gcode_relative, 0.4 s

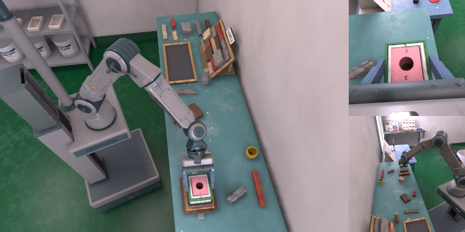R 345 -539 123, -22 -68 -70, -95 30 0, 87. Base. Camera 192 -749 1019, 18 51 -84, 92 -39 -4

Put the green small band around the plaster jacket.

G91 G1 X-0.7 Y0.5 Z-18.8 A0.0 B0.0 C0.0 S76.7
